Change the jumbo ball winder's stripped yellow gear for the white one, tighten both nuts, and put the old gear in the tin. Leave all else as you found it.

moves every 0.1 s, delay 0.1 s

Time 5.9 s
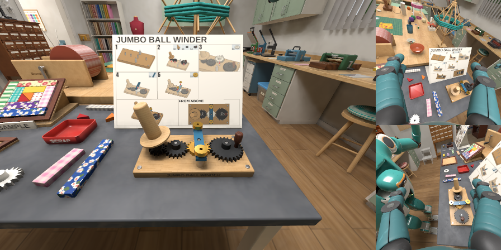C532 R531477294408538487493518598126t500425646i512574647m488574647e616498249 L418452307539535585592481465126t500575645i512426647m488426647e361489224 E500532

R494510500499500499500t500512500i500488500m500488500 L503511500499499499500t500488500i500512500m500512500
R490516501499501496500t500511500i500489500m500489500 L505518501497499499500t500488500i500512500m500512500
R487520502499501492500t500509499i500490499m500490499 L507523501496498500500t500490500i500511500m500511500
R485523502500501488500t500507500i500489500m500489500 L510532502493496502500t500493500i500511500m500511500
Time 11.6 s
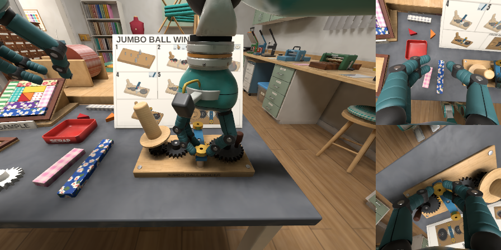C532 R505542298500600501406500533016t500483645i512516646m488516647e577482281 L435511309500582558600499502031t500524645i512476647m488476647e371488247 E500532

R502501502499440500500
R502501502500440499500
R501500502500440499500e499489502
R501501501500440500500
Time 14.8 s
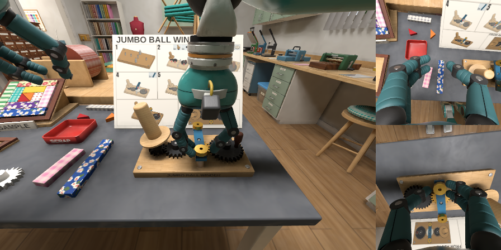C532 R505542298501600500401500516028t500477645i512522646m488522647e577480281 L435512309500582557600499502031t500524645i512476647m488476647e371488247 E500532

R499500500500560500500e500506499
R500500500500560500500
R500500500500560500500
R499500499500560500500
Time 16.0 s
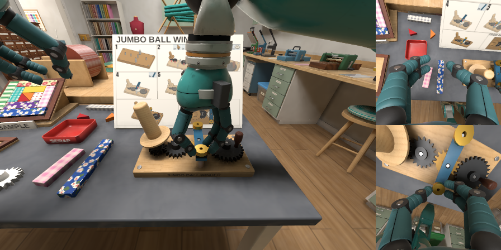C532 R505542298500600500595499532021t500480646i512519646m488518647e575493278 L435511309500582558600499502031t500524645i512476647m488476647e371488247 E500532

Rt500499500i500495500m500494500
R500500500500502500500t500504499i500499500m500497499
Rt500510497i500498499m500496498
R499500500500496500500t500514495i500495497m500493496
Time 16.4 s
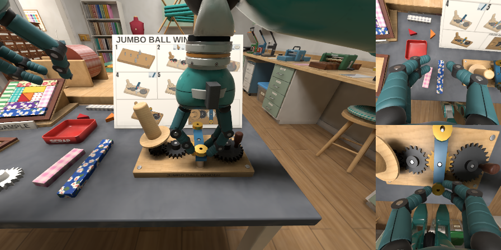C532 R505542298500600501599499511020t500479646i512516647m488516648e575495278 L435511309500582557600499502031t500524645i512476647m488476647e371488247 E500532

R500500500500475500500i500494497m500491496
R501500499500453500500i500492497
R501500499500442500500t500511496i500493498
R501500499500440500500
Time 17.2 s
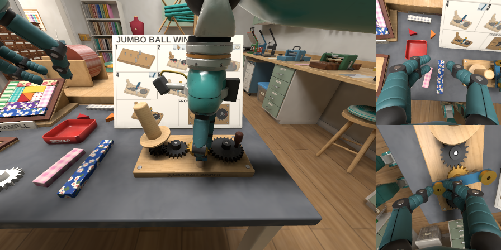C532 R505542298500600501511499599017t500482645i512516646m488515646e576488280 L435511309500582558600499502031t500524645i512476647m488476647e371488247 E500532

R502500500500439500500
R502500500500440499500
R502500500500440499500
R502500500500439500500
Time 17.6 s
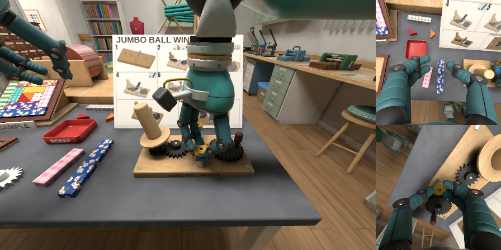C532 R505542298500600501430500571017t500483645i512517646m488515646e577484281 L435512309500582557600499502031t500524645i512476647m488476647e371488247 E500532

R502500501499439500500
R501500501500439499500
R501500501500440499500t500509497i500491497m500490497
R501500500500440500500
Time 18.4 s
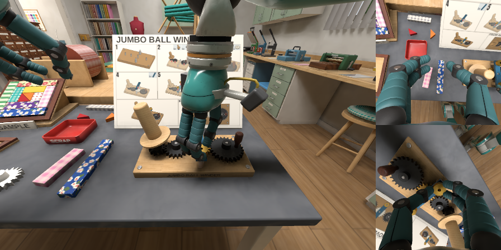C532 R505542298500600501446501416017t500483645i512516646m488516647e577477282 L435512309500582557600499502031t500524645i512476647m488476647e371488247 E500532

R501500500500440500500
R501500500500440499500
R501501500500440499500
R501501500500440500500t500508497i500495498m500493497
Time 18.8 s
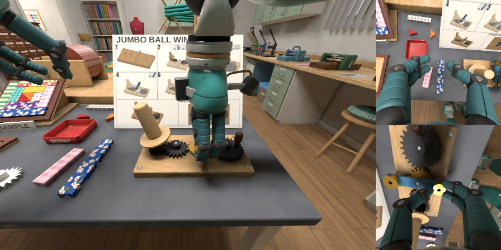C532 R505542298500600501531501405016t500482645i512516646m488515647e576475283 L435512309500582557600499502031t500524645i512476647m488476647e371488247 E500532

R501500500500439500500t500503499i500498499m500498499
R501500500500444499500t500499500i500501500m500501500
R501500500500464499500t500498500i500503500m500503500
Rt500498500i500504500m500504500
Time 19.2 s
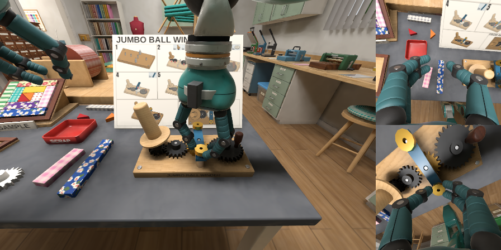C532 R505542298501600501591500458019t500480646i512516646m488516647e576473283 L435512309500582557600499502031t500524645i512476647m488476647e371488247 E500532

Rt500497500i500504500m500504500
hold
R500500500500504500500
R500500500500525500500i500501500m500502500e500498500
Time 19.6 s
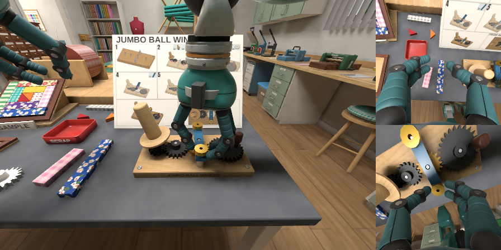C532 R505542298501600501593500462026t500477646i512520646m488520647e576473283 L435511309500582557600499502031t500524645i512476647m488476647e371488247 E500532

R500500500500547500500
R500500501500557500500i500501501
R501501500500559500500
R501500500500561500500i500501500
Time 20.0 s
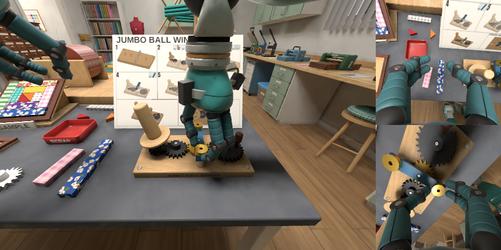C532 R505542299501600500549500413028t500477646i512521647m488522647e576473283 L435512309500582557600499502031t500524645i512476647m488476647e371488247 E500532

R500499500501560500500e502503500
R500500500501560500500
R500500500500560500500
R501500500500560500500
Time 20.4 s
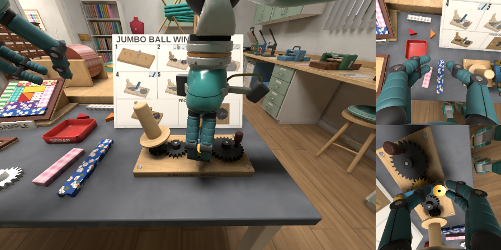C532 R505541298501600501462501407028t500477646i512522646m488522647e577475283 L435511309500582557600499502031t500524645i512476647m488476647e371488247 E500532

R501500500500560500500e501504498
R500500499500560500500
R499500499500560500500
R500501499500560500500
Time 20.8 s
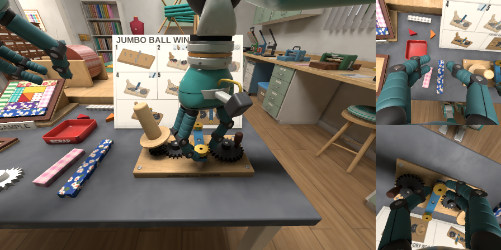C532 R505542298501600500404501471028t500477646i512522646m488522647e577478282 L435512309500582558600499502031t500524645i512476647m488476647e371488247 E500532

R500500500500560500500
R500500500501560500500e501506499
R499500499501560500500
R499500499500560500500
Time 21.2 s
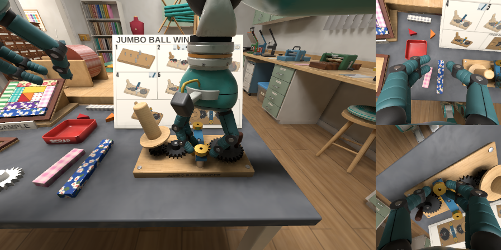C532 R505542298501600501417500556028t500477646i512522646m488522647e577482281 L435512309500582557600499502031t500524645i512476647m488476647e371488247 E500532

R499500499500560500500
R500500500500560500500e500508498
R500500500500560500500
R499500500500561500500
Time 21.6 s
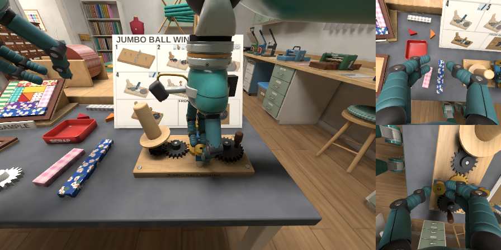C532 R505542298501600500491500600028t500477646i512522646m488522647e577485280 L435511309500582558600499502031t500524645i512476647m488476647e371488247 E500532

R499500500500561500500
R499500501501560500500e499509497
R499500501501560500500t500505500i500496500m500495500
R499500501500560500500t500506500
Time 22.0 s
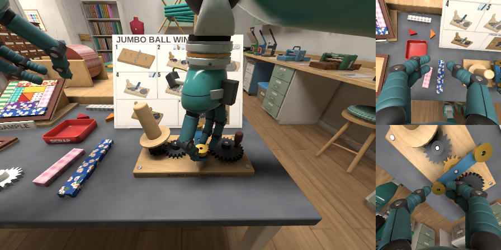C532 R505542298501600501572499569028t500477646i512522646m488522647e576490279 L435511309500582558600499502031t500524645i512476647m488476647e371488247 E500532

R500501500500556500500i500496500m500495500
R500500500500536500500t500500499i500496500m500495500
Rt500500499i500496500m500495500
R501500501500502500500t500502499i500501500m500499499
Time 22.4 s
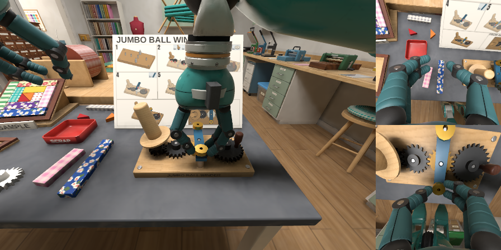C532 R505542298500600500599499512021t500479646i512518647m488516647e575495278 L435512309500582557600499502031t500524645i512476647m488476647e371488247 E500532

Rt500507498i500498499m500497498
R500500500t500511497i500496498m500495498
Rt500514495i500493497m500492497
R500500500500487500500t500512496i500493498e502494502
R501500500500463500500
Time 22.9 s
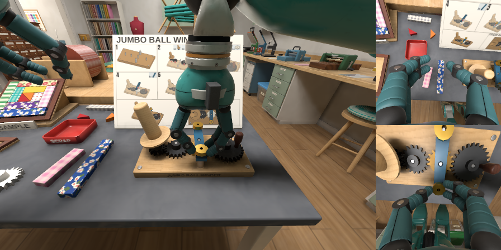C532 R505542298500600501599500512018t500481645i512517646m488516646e575495278 L435512309500582558600499502031t500524645i512476647m488476647e371488247 E500532

R501500500500446500500
R501500500500441500500
R501500500500440500500
R501500500500439500500
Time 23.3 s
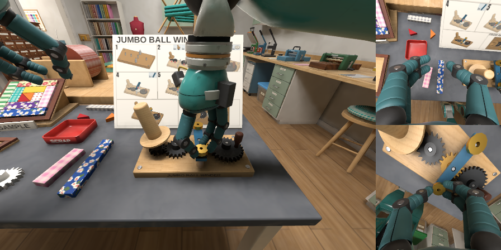C532 R505542298500600501570499571018t500481645i512517646m488515646e576491279 L435511309500582558600499502031t500524645i512476647m488476647e371488247 E500532

R502500500500439500500e503487503
R502500500500440500500
R501500500500440500500
R501500500500440500500i500492497
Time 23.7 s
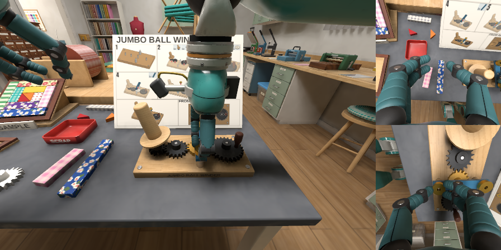C532 R505542298500600501488499599017t500482645i512517646m488515646e577486280 L435511309500582558600499502031t500524645i512476647m488476647e371488247 E500532

R501500500500440500500
R501500500500440499500
R501500501500440499500
R501501501499440500500
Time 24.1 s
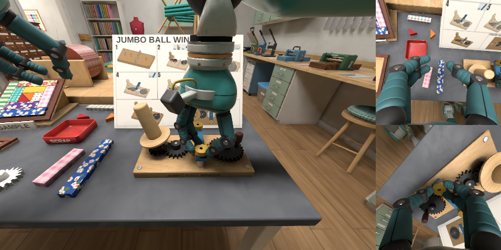C532 R505542298500600501415500553017t500482645i512518646m488515646e577482281 L435512309500582557600499502031t500524645i512476647m488476647e371488247 E500532

R501500500499440500500e500490502
R501500500500439500500
R501501500500439500500
R501501500500440500500
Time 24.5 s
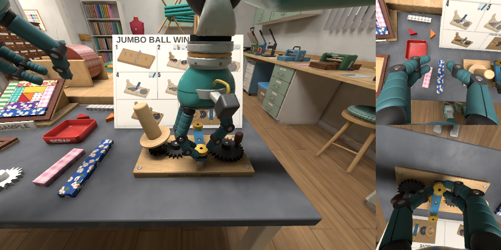C532 R505542298500600500405500468017t500483645i512518646m488516646e577478282 L435512309500582557600499502031t500524645i512476647m488476647e371488247 E500532

R501500500500440500500
R501500500500440499500
R501501500500440499500
R501501499500440500500e499492502
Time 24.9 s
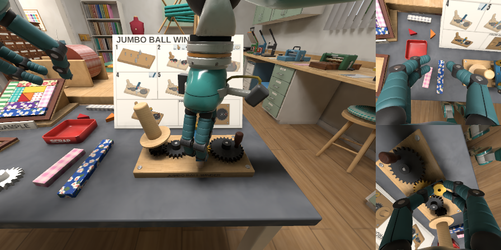C532 R505542299500600501466501406017t500483645i512517646m488516646e577476282 L435512309500582557600499502031t500524645i512476647m488476647e371488247 E500532

R501500499500440500500
R501501499500440500500
R501500499500440500500t500505498i500496499m500496499
R501500499500440499500t500501500i500501500m500501500
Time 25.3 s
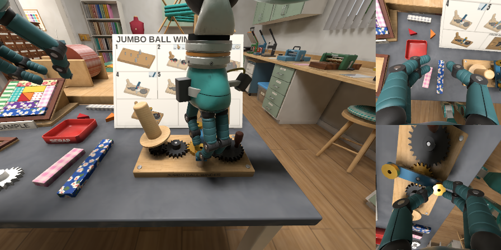C532 R504541298500600501551501414017t500482645i512516646m488515646e576473283 L435511309500582557600499502031t500524645i512476647m488476647e371488247 E500532

R502500499500453499500t500499500i500502500m500502500
R501500500500477500500t500498500i500503500m500504500
Rt500498499i500503500m500504500
hold
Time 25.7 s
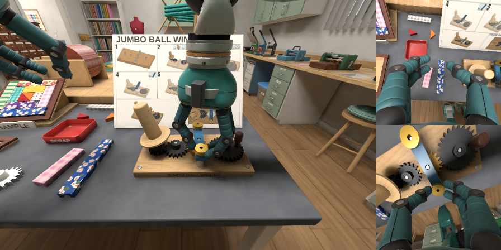C532 R505541298501600501593500462022t500479646i512518646m488517646e576472283 L435511309500582558600499502031t500524645i512476647m488476647e371488247 E500532

hold
R500500500500525500500
R500500500500549500500e500502499
R500500500500559500500
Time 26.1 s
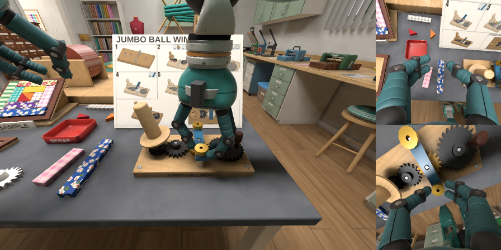C532 R505541298500600501587500451025t500478645i512520646m488520646e576472283 L435511309500582558600499502031t500524645i512476647m488476647e371488247 E500532

R501500501500560500500
R501501500500561500500m500501500
R500500501500560500500i500501500e501503500
R500500500500560500500t500499500m500501500
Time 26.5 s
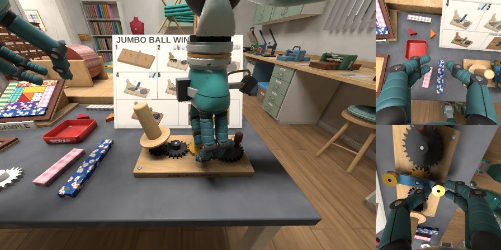C532 R505542298500600501517501401026t500478645i512520646m488520646e576475282 L435512309500582557600499502031t500524645i512476647m488476647e371488247 E500532

R501500500500560500500
R501500499500560500500m500501500
R500500500500560500500i500501500
R500501500500560500500e500505499
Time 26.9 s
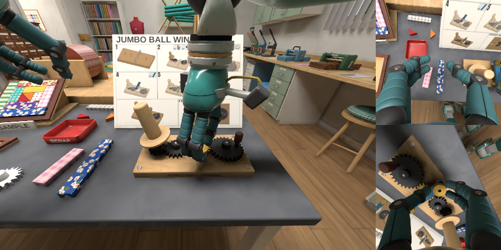C532 R505541298500600500434501425027t500477645i512521646m488521646e577477282 L435511309500582558600499502031t500524645i512476647m488476647e371488247 E500532

R500500499500560500500
R500500499500560500500
R500500499500560500500
R500500500500560500500
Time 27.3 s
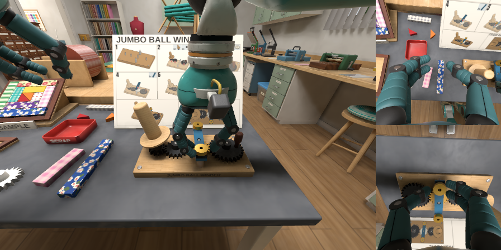C532 R505542298500600500400500504028t500477645i512522646m488522646e577479282 L435511309500582558600499502031t500524645i512476647m488476647e371488247 E500532

R499500500500560500500e499506499
R499500499500560500500
R499500499500561500500
R500501499500561500500
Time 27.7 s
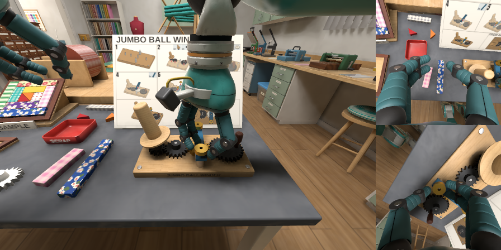C532 R505542298500600500440500580028t500477645i512522646m488522646e577483281 L435511309500582557600499502031t500524645i512476647m488476647e371488247 E500532

R500500500500560500500
R499500500500560500500e499507498
R499500501500560500500
R499500501500560500500
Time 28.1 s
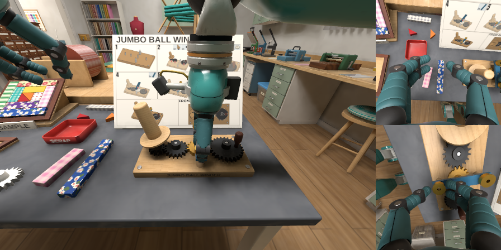C532 R505542298500600500524500597028t500477645i512522646m488522646e577487280 L435511309500582558600499502031t500524645i512476647m488476647e371488247 E500532

R499500500500559500500t500503500i500497500m500496500
R500500500500561500500t500504500
R500500501500557500500i500496500m500496500e498509498
R500500501500535500500t500504500i500496500m500496500
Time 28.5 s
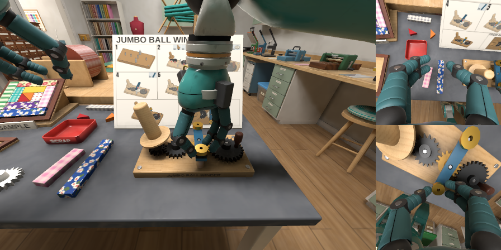C532 R505542298500600500591500542024t500479645i512520646m488520646e576492278 L435512309500582557600499502031t500524645i512476647m488476647e371488247 E500532

R500500501t500499500m500496500
R500500500500502500500i500496500m500496500
Rt500501500i500501500m500501500
Rt500506498i500499499m500498499
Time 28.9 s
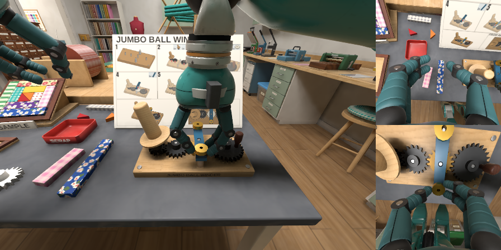C532 R505542298500600500599500512021t500479645i512517646m488516647e575493278 L435511309500582558600499502031t500524645i512476647m488476647e371488247 E500532

R500500500500496500500t500510497i500496498m500495498
R500500500501475499500t500512496i500493498m500492497
R501500500501453499500t500510497i500492498
R501500500500442500500
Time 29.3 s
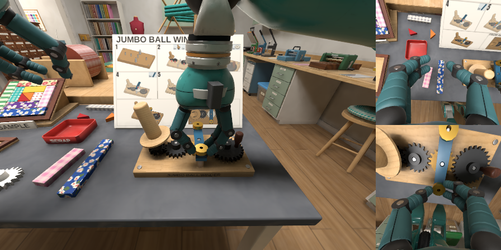C532 R505542298500600501596499527018t500481645i512517646m488515646e575493278 L435511309500582557600499502031t500524645i512476647m488476647e371488247 E500532

R501500500499440500500
R501500500500439500500
R502500500500440500500
R502500500500440500500e503487503
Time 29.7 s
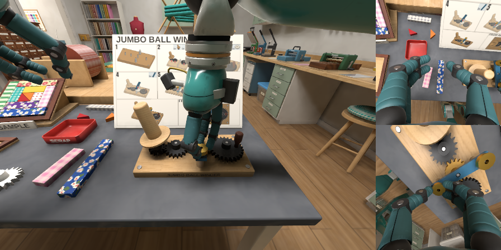C532 R505542298500600501541499591017t500481645i512516646m488515646e576488280 L435511309500582558600499502031t500524645i512476647m488476647e371488247 E500532

R502500500500440500500
R502500500500440500500
R502500500500440499500
R502500500500440499500
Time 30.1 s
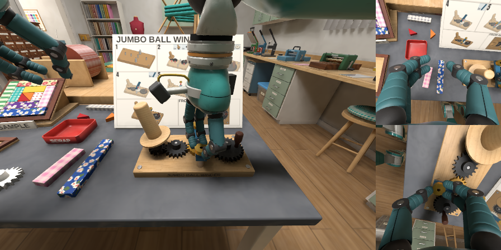C532 R505542298500600501456499590017t500482645i512517646m488515646e577483281 L435511309500582557600499502031t500524645i512476647m488476647e371488247 E500532

R502500500499439499500
R502500500499439500500
R501500501500440500500
R501500501500440500500e499490502
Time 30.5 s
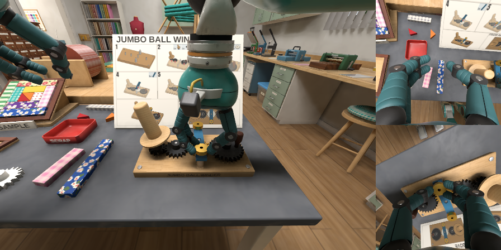C532 R505541298500600500402500522017t500483645i512517646m488516646e577480281 L435511309500582557600499502031t500524645i512476647m488476647e371488247 E500532

R501500500500440499500
R501501500500440499500i500491497
R501501500500440500500
R501500500500439500500
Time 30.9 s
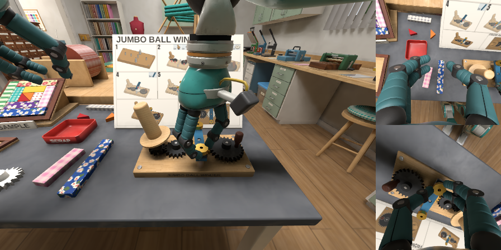C532 R505541298500600501421501438017t500483645i512517646m488516646e577477282 L435511309500582558600499502031t500524645i512476647m488476647e371488247 E500532

R501500500500439500500
R501501500500439499500
R501501500500440499500
R501500500500440499500e499492501
